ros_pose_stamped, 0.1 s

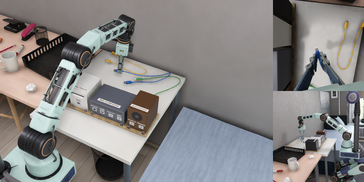R 655 -1 842, -2 10 -99, 93 36 2, 12. Base. Camera -449 -637 1815, 67 32 -66, 46 -89 4
pose: {position: {x: 0.6549, y: -0.0013, z: 0.8422}, orientation: {x: -0.565, y: -0.823, z: -0.036, w: 0.038}}
gripper: {position: 0.0124}
base: {forward: 0.0000, left: 0.0000, turn_left: 0.000}

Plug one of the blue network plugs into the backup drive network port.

pose: {position: {x: 0.6155, y: 0.0178, z: 0.8751}, orientation: {x: -0.641, y: -0.766, z: -0.036, w: 0.039}}
gripper: {position: 0.0036}
base: {forward: 0.0001, left: 0.0000, turn_left: 0.000}
